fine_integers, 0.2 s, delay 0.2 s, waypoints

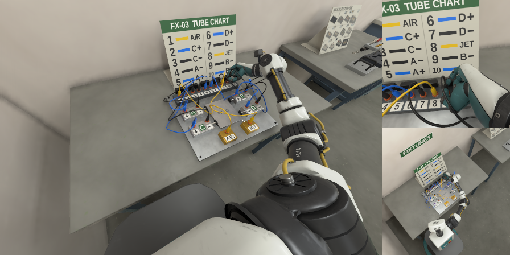R 580 -516 63, 24 61 -76, 94 -35 2, 3, tips 17 34 106, 18 57 108, 7 45 62, -10 43 56, -22 42 51. Base. Head -27 48. Camera 142 -41 487, 46 -30 -84, -45 -89 7
58018,-51614,6314,-21557,-15074,-8145,251,1731,3377,10639,1840,5734,10783,671,4522,6226,-978,4300,5566,-2216,4214,5103,0,0,0,-4686,8381

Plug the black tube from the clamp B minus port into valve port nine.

57994,-51636,6153,-21550,-15156,-7973,0,1803,4172,10253,1972,4994,10372,673,4525,6217,-984,4314,5533,-2185,4220,5118,5,37,-2,-4655,8379
